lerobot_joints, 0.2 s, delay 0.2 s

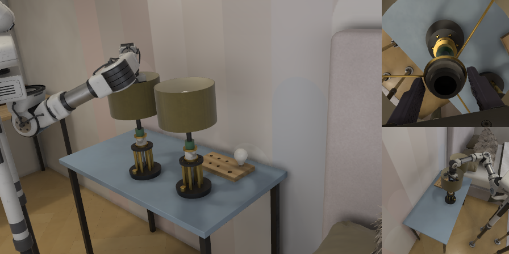R joints 39 111 -81 109 113 -90 167, 662 154 344, 1 1 -100, 100 -8 1, 59. Torso joints 670. Base. Camera 219 -1377 802, 39 85 -35, 89 -44 -8
{"j1.pos": 38.7, "j2.pos": 111.5, "j3.pos": -81.0, "j4.pos": 109.4, "j5.pos": 112.9, "j6.pos": -90.4, "j7.pos": 167.2, "grip.pos": 53, "t1.pos": 670.2, "forward.pos": 0.0, "left.pos": 0.0, "turn_left.pos": 0.0}

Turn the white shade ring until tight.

{"j1.pos": 37.9, "j2.pos": 108.2, "j3.pos": -78.9, "j4.pos": 109.4, "j5.pos": 110.3, "j6.pos": -93.5, "j7.pos": 146.8, "grip.pos": 53, "t1.pos": 670.1, "forward.pos": 0.0, "left.pos": 0.1, "turn_left.pos": 0.0}
